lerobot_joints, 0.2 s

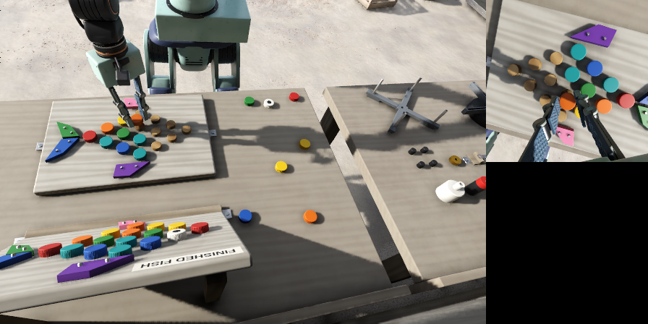R joints 64 29 35 134 -27 21 -42, 344 -163 67, 10 8 -99, 55 -83 -1, 30. Torso joints 350. Base. Camera 868 -23 639, -53 18 -83, 14 98 13
{"j1.pos": 64.0, "j2.pos": 29.0, "j3.pos": 34.7, "j4.pos": 134.1, "j5.pos": -26.8, "j6.pos": 21.0, "j7.pos": -41.7, "grip.pos": 22, "t1.pos": 350.0, "forward.pos": 0.0, "left.pos": 0.0, "turn_left.pos": 0.0}

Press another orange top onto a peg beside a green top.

{"j1.pos": 63.6, "j2.pos": 28.9, "j3.pos": 34.5, "j4.pos": 134.1, "j5.pos": -26.8, "j6.pos": 21.0, "j7.pos": -41.4, "grip.pos": 0, "t1.pos": 350.0, "forward.pos": -0.1, "left.pos": 0.1, "turn_left.pos": 0.0}
